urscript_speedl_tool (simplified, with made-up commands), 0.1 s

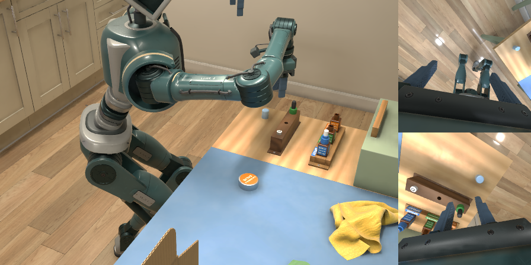R 256 755 1401, 1 100 0, -23 1 97, 44. L 132 586 1711, 0 100 0, 15 0 -99, 110. Base. Camera 1687, 0 55 84, 100 0 0

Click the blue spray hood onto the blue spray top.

right: speedl(in_tool([0.006, 0.140, 0.165, -0.01, 0.04, -1.57]), a=5)
right: rq_move(154)
left: speedl(in_tool([0.000, 0.000, 0.000, 0.00, 0.00, 0.00]), a=5)
left: rq_move(0)
set_base([0.000, 0.000, 0.00])
